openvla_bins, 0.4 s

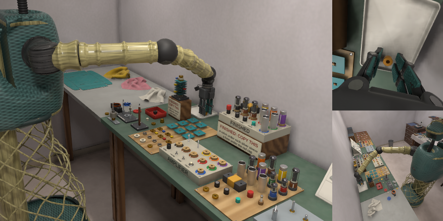R 234 2 2080, -3 93 38, 84 -19 51, 36. Base. Camera 819, 2 -92 -38

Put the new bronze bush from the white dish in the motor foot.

128 128 128 128 128 128 22 128 128 128
